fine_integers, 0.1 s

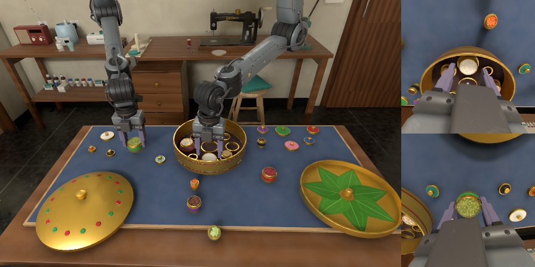R 148 -205 67, 0 0 -100, 0 -100 0, 56. L 204 63 75, 0 0 -100, -17 -99 0, 60. Base. Camera 793 72 596, -80 -5 -60, -4 100 -3
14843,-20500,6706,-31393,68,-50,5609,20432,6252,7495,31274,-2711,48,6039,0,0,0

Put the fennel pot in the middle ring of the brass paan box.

14543,-16843,9106,-31396,72,-23,4661,22877,6374,10295,31334,-2441,-136,6039,-14,11,0
